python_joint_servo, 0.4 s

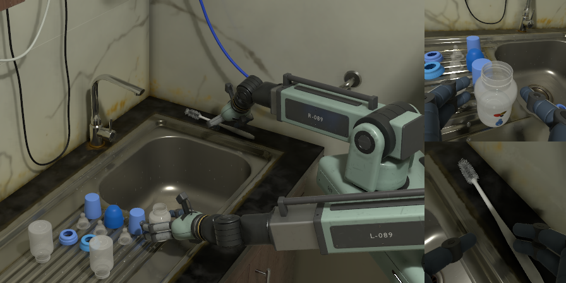R joints 63 82 8 -18 -48 114, 255 -697 26, 5 -61 -79, -98 -17 7, 45, tips 0 -32 131, 12 30 131, -12 30 131. L joints -32 72 77 73 -28 7, 556 -280 30, 44 -80 -40, -88 -48 0, 70, tips 0 44 146, 12 -43 147, -12 -43 147. Torso joints 672. Camera 878 1050 1072, -27 -82 -51, -96 29 4
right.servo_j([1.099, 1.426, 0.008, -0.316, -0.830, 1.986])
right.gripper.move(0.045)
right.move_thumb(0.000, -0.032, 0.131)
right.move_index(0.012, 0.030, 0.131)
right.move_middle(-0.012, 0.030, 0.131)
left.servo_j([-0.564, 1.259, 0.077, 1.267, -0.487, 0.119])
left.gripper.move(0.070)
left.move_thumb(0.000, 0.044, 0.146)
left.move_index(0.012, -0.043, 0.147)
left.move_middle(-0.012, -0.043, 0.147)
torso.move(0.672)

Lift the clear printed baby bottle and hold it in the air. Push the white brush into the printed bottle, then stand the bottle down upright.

right.servo_j([1.188, 1.491, 0.020, -0.113, -1.051, 1.543])
right.gripper.move(0.036)
right.move_thumb(0.000, -0.029, 0.132)
right.move_index(0.012, 0.023, 0.130)
right.move_middle(-0.012, 0.023, 0.130)
